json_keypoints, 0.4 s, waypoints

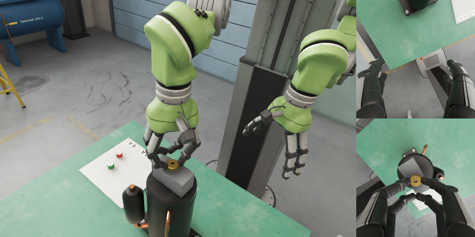R 565 41 284, 1 0 -100, 87 -49 1, 19, tips 18 -17 146, 18 18 146, -18 7 142, -18 -7 142. L 342 179 237, 7 -9 -99, -41 -91 5, 126, tips 18 74 147, 18 -74 147, -18 -74 147, -18 74 147. Base. Camera 835 269 659, -62 -49 -61, -65 76 5
{"right": {"points": [564.3, 41.2, 404.4, 547.9, 50.6, 284.3, 582.0, 31.7, 284.5], "thumb": [18.3, -16.8, 146.4], "index": [18.4, 18.2, 146.1], "middle": [-18.4, 6.7, 142.4], "ring": [-18.4, -6.9, 142.1]}, "left": {"points": [333.8, 189.6, 356.1, 312.3, 112.8, 240.5, 371.8, 246.0, 233.2], "thumb": [18.4, 74.0, 146.6], "index": [18.4, -74.1, 146.5], "middle": [-18.4, -74.1, 146.5], "ring": [-18.4, 74.1, 146.5]}, "base": [0.0, 0.0, 0.000]}

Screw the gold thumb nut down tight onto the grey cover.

{"right": {"points": [555.3, 54.6, 404.0, 554.4, 67.2, 284.1, 557.1, 42.7, 284.0], "thumb": [18.6, -7.1, 142.9], "index": [18.4, 3.8, 140.9], "middle": [-18.4, 4.9, 141.7], "ring": [-18.4, -4.5, 140.6]}, "left": {"points": [334.0, 190.1, 355.8, 312.6, 113.6, 240.0, 372.1, 246.8, 233.0]}, "base": [-0.2, -0.8, 0.000]}
